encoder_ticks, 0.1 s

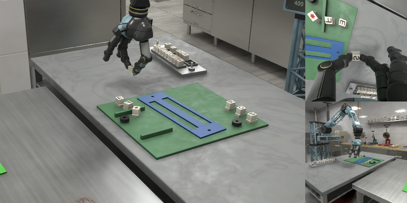R joints 6 54 -27 86 23 42 53, 762 -335 112, 1 -12 -99, -5 -99 12, 17, tips 0 -22 175, 30 97 176, 0 18 178, -30 96 176. Torso joints 653. Camera 1883 734 702, -68 -60 -42, -66 75 2
2117,2665,1742,3025,2312,2529,2656,17,0,-22,175,30,97,176,0,18,178,-30,96,176,653

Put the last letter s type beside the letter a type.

2165,2594,1795,3155,2271,2436,2465,2,0,-13,172,30,97,176,0,5,173,-30,94,176,653
